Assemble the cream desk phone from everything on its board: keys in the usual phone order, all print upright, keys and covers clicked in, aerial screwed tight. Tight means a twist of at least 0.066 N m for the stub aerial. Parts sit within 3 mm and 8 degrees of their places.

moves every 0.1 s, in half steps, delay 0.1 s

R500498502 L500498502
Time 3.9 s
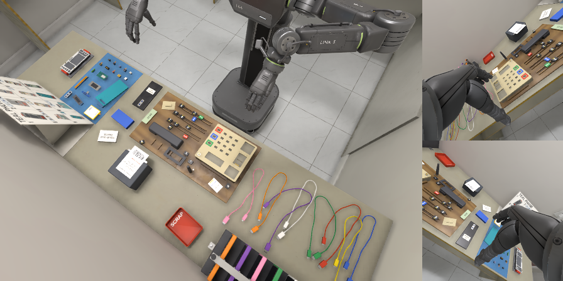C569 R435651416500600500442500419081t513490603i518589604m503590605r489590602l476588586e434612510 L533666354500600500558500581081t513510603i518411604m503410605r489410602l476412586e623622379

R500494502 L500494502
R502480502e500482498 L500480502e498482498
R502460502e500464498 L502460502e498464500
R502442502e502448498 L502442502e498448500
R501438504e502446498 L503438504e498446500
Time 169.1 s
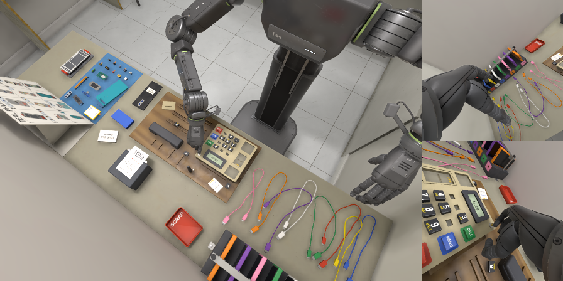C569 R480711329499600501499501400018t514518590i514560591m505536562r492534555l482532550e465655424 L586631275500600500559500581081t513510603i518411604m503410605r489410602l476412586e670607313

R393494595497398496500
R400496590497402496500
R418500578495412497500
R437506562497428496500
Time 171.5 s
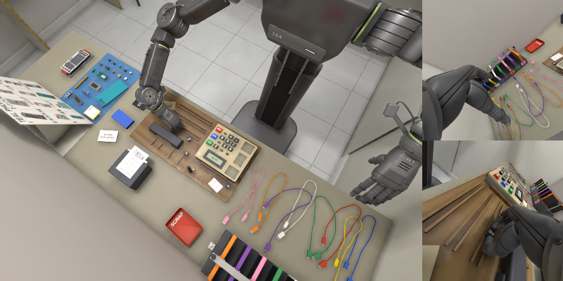C569 R454723354500600500583500444009t514523590i515553592m505536562r492534555l482532550e461649427 L586631275500600500559500581081t513510603i518411604m503410605r489410602l476412586e670607313

Rt500501499i500498499m500500499r500500499l500500499
Rt500503498i500497498m500500497r500500497l501500498
R502492502t501505498i501496498
R502484502m500500497l501501498
R504466499t500504499m500500497r500500498l501500498
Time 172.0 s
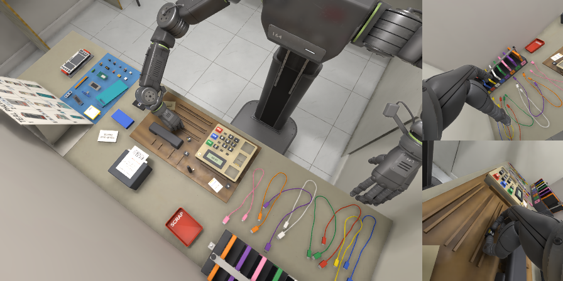C569 R454723354500600500583500444009t515523590i515553591m506536560r492534553l482533548e461649427 L586631275500600500559500581081t513510603i518411604m503410605r489410602l476412586e670607313

R513450493r500500498l500500498
R540438475m500500497r500500498l500500498e487474507
R571434457e489478494
R605446436m500500498r500501498l500501499e495488475
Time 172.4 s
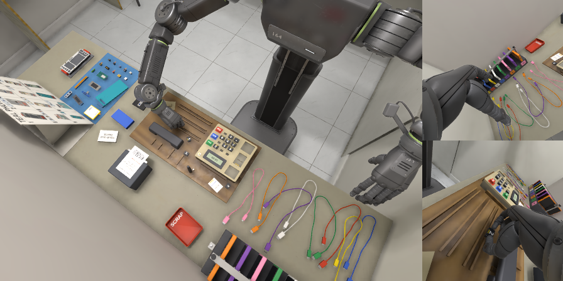C569 R456716353500600500583500443008t515524591i515553591m506536557r492534551l482533546e459646429 L586631275500600500559500581081t513510603i518411604m503410605r489410602l476412586e670607313

R625462421
R637478413
R643488409
R639494412m500501499r500501499l500501499
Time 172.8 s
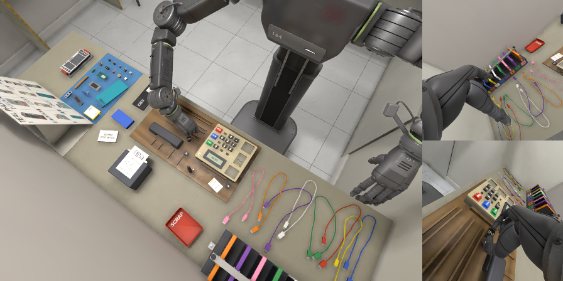C569 R475709341499600501583501444008t515524591i515553592m506536555r492535549l482534545e459645422 L586631275500600500559500581081t513510603i518411604m503410605r489410602l476412586e670607313

R634498417
R612504430
R589508445
R556516466
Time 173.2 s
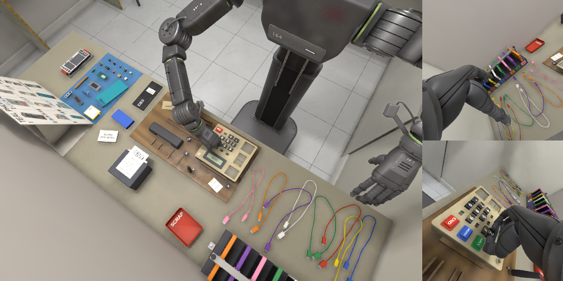C569 R496708326500600501583501444009t515524591i515553591m506537554r492535548l482535544e464650408 L586631275500600500559500581081t513510603i518411604m503410605r489410602l476412586e670607313

R531520483
R513516495
hold
hold
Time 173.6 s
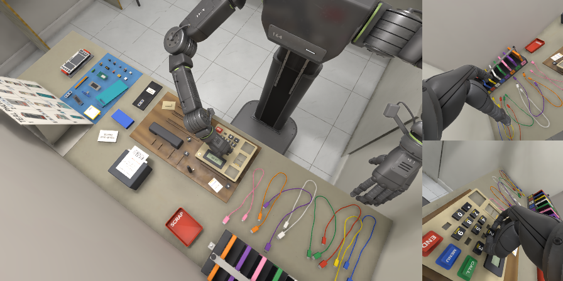C569 R504711321500600501583500444009t515524591i515553592m506537554r492536548l482535544e468653403 L586631275500600500559500581081t513510603i518411604m503410605r489410602l476412586e670607313

hold
hold
R498500502511498494500
R498502502523496485500
R498502500532496479500e518492449
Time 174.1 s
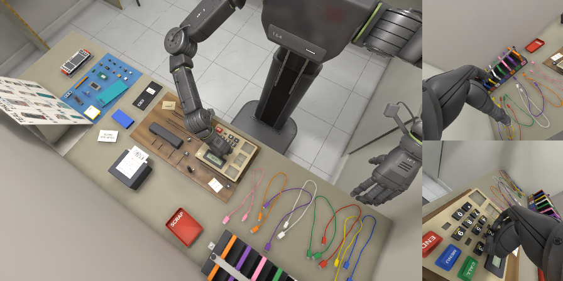C569 R504712321500600502583501444009t515524591i515553592m506537554r492536548l482535544e468653403 L586631275500600500559500581081t513510603i518411604m503410605r489410602l476412586e670607313

R498504498534494479500
R498508500525496485500
R500512502
R501514504
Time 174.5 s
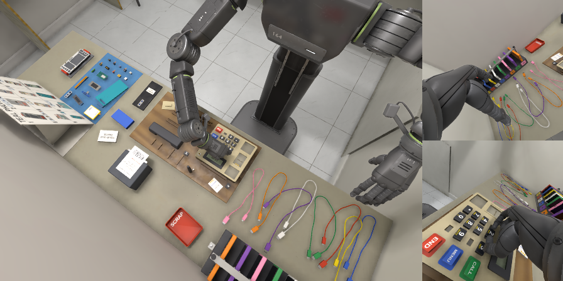C569 R504713321512597519584501446009t515524591i515553591m506537554r492536548l482535544e471653395 L586631275500600500559500581081t513510603i518411604m503410605r489410602l476412586e670607313

R501514504
R498510502
R498508502t500503499i500497499
Rt500501500i500499500
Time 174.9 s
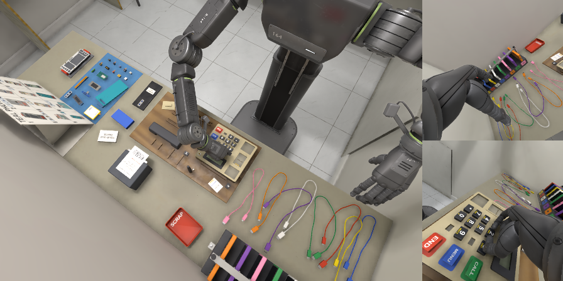C569 R504715321513597521584501446009t515524591i515553591m506537554r492536548l482535544e473653393 L586631275500600500559500581081t513510603i518411604m503410605r489410602l476412586e670607313

Rt500499500i500501500
Rt500498500
Rt500497500i500503500
Rt500497500i500503500
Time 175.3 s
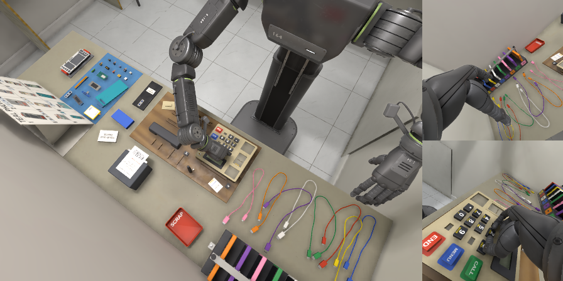C569 R504716321513597522584501446010t514523590i515554591m506537554r492536548l482535544e473654393 L586631275500600500559500581081t513510603i518411604m503410605r489410602l476412586e670607313

Rt500496500i500503500
Rt500496501
R498498502t500495501
R498492502t500495502
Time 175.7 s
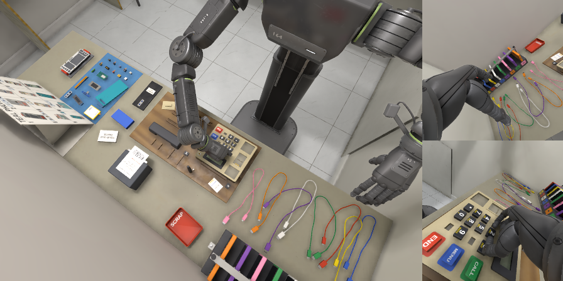C569 R504716321513597522584501447013t514522589i515557591m506537554r492536548l482535544e473654393 L586631275500600500559500581081t513510603i518411604m503410605r489410602l476412586e670607313

R497486505t499497501i499501500m500499508r500498507l500498506
R491480504500506500500t500499501m500500506r500499505l500499504
R482476504498514500500t500501500m500500505l500499503
R465480501495536503500t500502500m500500503r500500502l500500501
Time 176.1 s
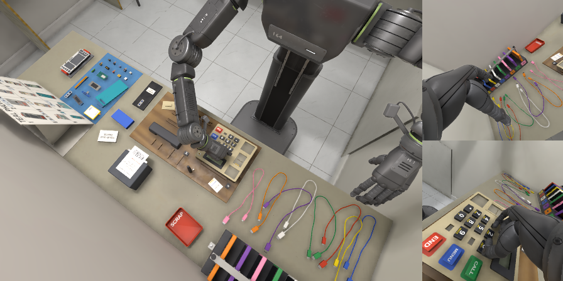C569 R504714322513597522584501446016t514519591i514558591m506537559r492534553l482533548e472653394 L586631275500600500559500581081t513510603i518411604m503410605r489410602l476412586e670607313

R447488503493558506500l501499502
R429494504490582510500l500500501
R417496505490596512500l500500501
R411498504489606515500
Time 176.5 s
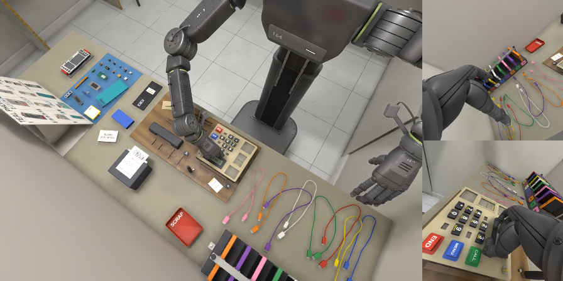C569 R496712321514598515566502425014t514520591i514558591m506536562r492534555l482533549e467652403 L586631275500600500559500581081t513510603i518411604m503410605r489410602l476412586e670607313

R409496502491608516500
R411498502493610516500
R412498500495608517500
R418504498497602517500
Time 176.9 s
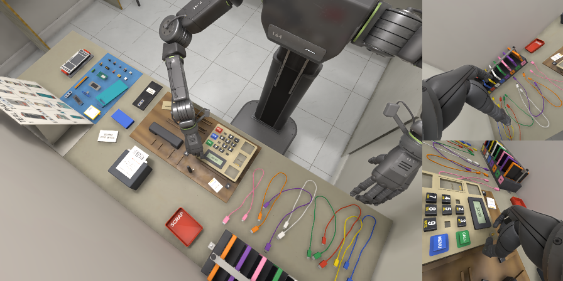C569 R483712321511599504518502402014t514521591i514558591m506537562r492534555l482533550e463651415 L586631275500600500559500581081t513510603i518411604m503410605r489410602l476412586e670607313

R426508499501594516500
R445512499503576514500
R464516501502556512500
R480514502502532508500
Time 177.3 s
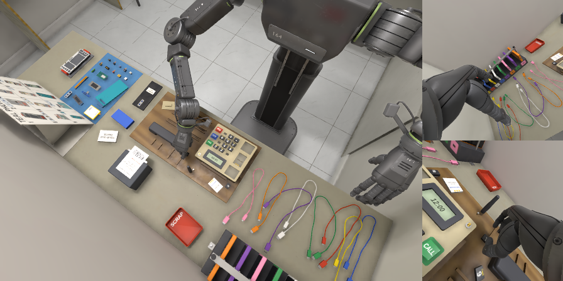C569 R468713321503600499458501409014t514521591i514558591m506537562r492534555l482533550e467656417 L586631275500600500559500581081t513510603i518411604m503410605r489410602l476412586e670607313

R492508502501516504500
hold
R500500502
hold
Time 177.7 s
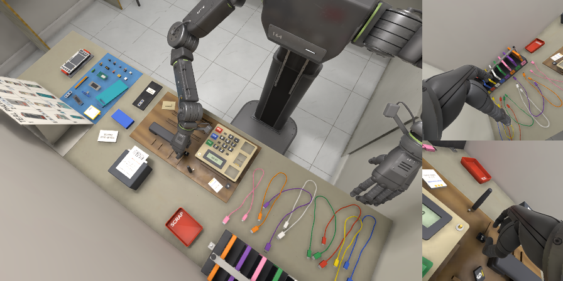C569 R466715321500600500445500416014t514521591i514558591m506537562r492534555l482533550e469659415 L586631275500600500559500581081t513510603i518411604m503410605r489410602l476412586e670607313

hold
R500518502
R501536504e507506493
R501546504
R501540504
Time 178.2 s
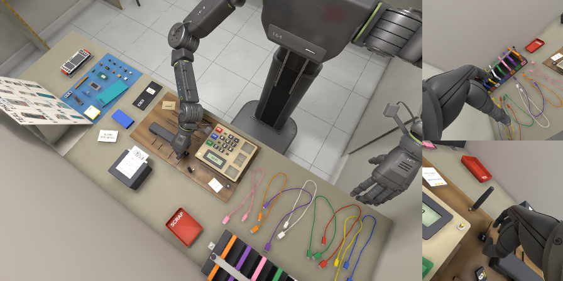C569 R466717321500600500445500416014t514521591i514558591m506537562r492534555l482533550e469659415 L586631275500600500559500581081t513510603i518411604m503410605r489410602l476412586e670607313

R500530502
R500520502t500503500i500498501
Rt501505500i501496501
R500504502500500500500i501495500
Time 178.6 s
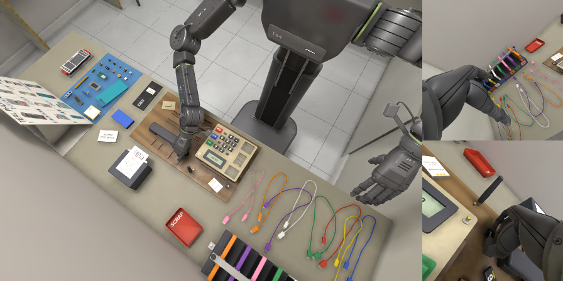C569 R466723321500600500445500416013t514521591i514558591m506537562r492534555l482533550e471661414 L586631275500600500559500581081t513510603i518411604m503410605r489410602l476412586e670607313

Ri501494500
Ri500495500
Rt500501500i500495500
Rt500498499i500499499
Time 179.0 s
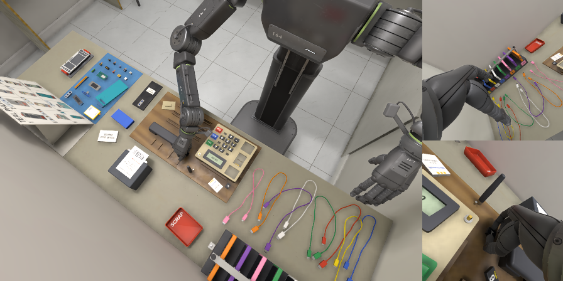C569 R466724321500600500445500416006t515525591i515552592m506537562r492534555l482533550e471661414 L586631275500600500559500581081t513510603i518411604m503410605r489410602l476412586e670607313

Rt500502498i501497498m500500498r500500499l501500499
R498498502m500500497r500500497l501500498
R500492502t500504499i500496499
R500484502500498500500t500504499i500496499m500500497l500500498
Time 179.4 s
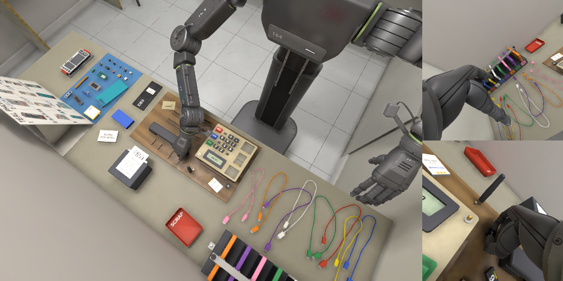C569 R466724321500600500445500416006t515525590i515550591m506537561r492534554l482533549e471661414 L586631275500600500559500581081t513510603i518411604m503410605r489410602l476412586e670607313

R500476502500494500500r500500498l500500498
R500472502500484500500t500505499i501495498m500500497r500500498
R502476500500462500500r500500498l500500498
R504482497500438500500m500500497r500500498
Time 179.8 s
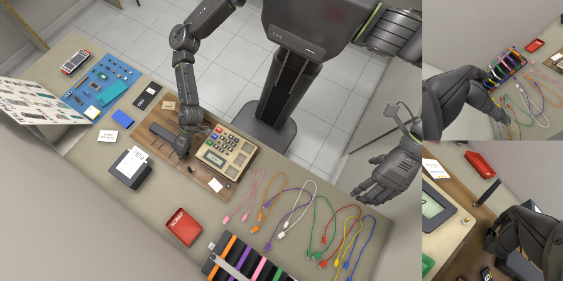C569 R466721321500600500448500415005t515525590i515550592m506537557r492534551l482533546e470660415 L586631275500600500559500581081t513510603i518411604m503410605r489410602l476412586e670607313

R505486495500414500500
R509488492500400498500
R506490491500392498500m500501499r499501499l500501499
R505492487500390498500
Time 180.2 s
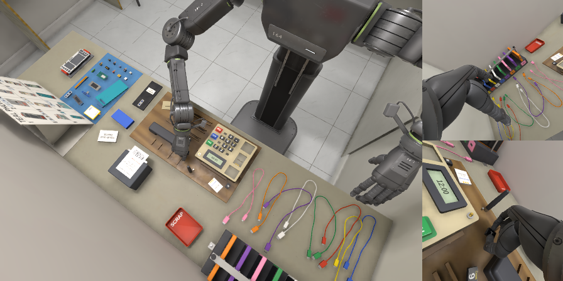C569 R467719320500600501488501401005t515526591i515550592m506537555r492534549l482533545e465653414 L586631275500600500559500581081t513510603i518411604m503410605r489410602l476412586e670607313

R505496485498396498500
R507498484496404499500
R506502491496426499500
R505506497496450499500
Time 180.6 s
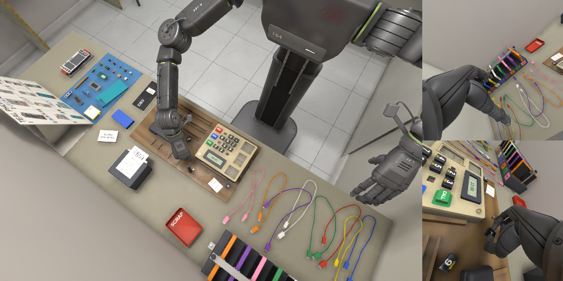C569 R468718318499600502546502411006t515526591i515550592m506538554r491535549l482534544e464649406 L586631275500600500559500581081t513510603i518411604m503410605r489410602l476412586e670607313

R504508501498472498500
hold
hold
hold
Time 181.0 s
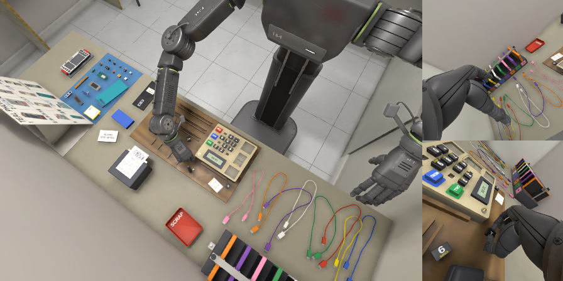C569 R469719317500600500565500424006t515526591i515550592m506538554r491535549l482534544e467650401 L586631275500600500559500581081t513510603i518411604m503410605r489410602l476412586e670607313

hold
R498506502502500502500
R498514502503500504500
R500518502
R500516502501500504500
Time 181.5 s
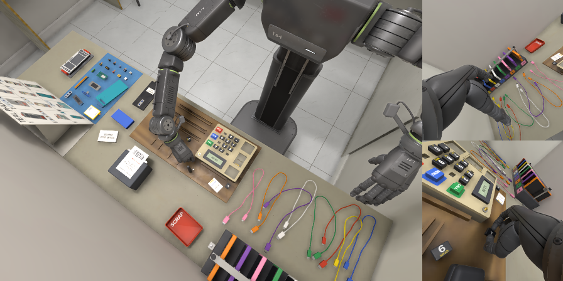C569 R468720317499600501565501424006t515526591i515550592m506538554r491535549l482534544e467650400 L586631275500600500559500581081t513510603i518411604m503410605r489410602l476412586e670607313

R500510502
R501506504t501504498i501496498r500501499
Rt500501499i500499499r500501500
Rt500499500i500501500r500499500
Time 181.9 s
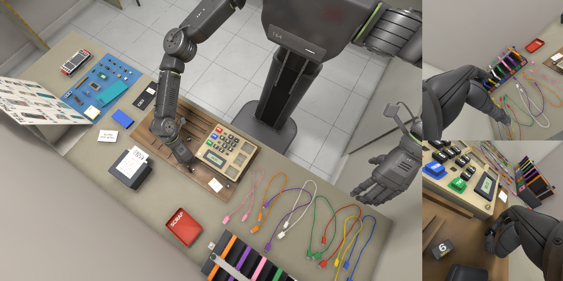C569 R468723317498600501565502424006t515526591i515550592m506538554r491535549l482534544e468651399 L586631275500600500559500581081t513510603i518411604m503410605r489410602l476412586e670607313

Rt500498500i500502500r500499500
Rt500498500i500503500
Rt499496500i499506500m500499502r500500501l500500501
Rt500498500m500499505r500500503l501499502
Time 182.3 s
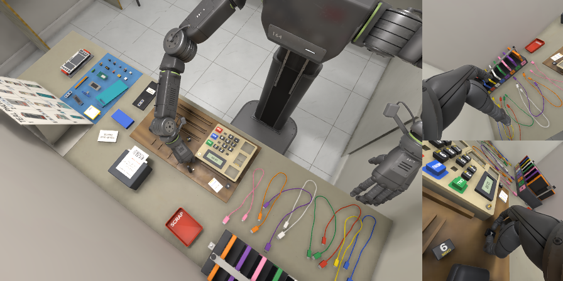C569 R468723317498600501565502424008t515524591i515551592m506538554r491534549l482534544e468651399 L586631275500600500559500581081t513510603i518411604m503410605r489410602l476412586e670607313

Rm500499506l500499504
R500498502t500501500m500500505
R500492502m500500503r500500502l500500503
R500484502t500498500i500503500m500500502
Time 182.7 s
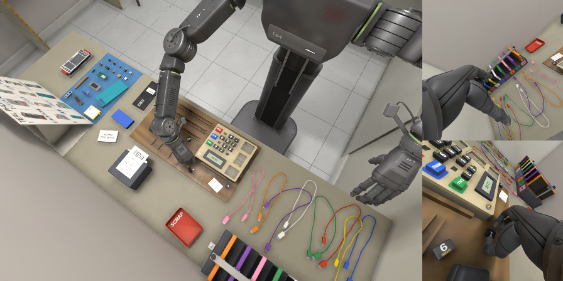C569 R468723317498600501565502424012t515522591i514556592m506536560r492534551l482533548e468651399 L586631275500600500559500581081t513510603i518411604m503410605r489410602l476412586e670607313

R500472502t499496500i499504500r500500502
R500460502r500500502l501500501
R500446502500504500500i500502499
R498436502500510500500r500500502l500500501
